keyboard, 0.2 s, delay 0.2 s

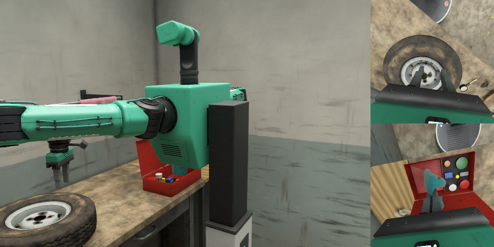R -51 407 1661, 0 100 0, -53 0 -85, 3. L -472 401 1040, 0 100 1, -12 0 -99, 44. Base. Camera 656, 0 17 98, 100 2 0

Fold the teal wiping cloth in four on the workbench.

R> a12 r21 s19 x1
